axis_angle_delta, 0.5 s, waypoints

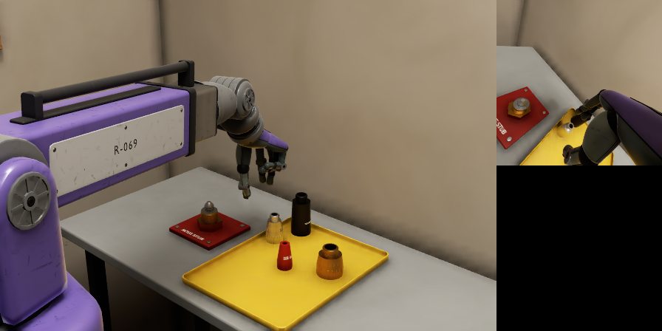R 634 271 938, -1 -1 -100, 93 36 -1, 57, tips 15 12 122, 24 85 123, 6 83 123, -9 31 76, -18 32 67. Base. Camera -110 -681 1483, 56 73 -39, 79 -61 -1

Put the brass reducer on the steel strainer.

position: 3.5 -13.0 -1.7; rotation: 0.01 -0.01 1.00 39.2; gripper: 5.7; thumb: 0.0 -0.1 0.0; index: 0.0 -0.2 0.0; middle: 0.0 0.0 0.0; ring: 0.0 0.0 0.0; little: 0.0 0.1 0.3
base: 0.0 0.0 0.0
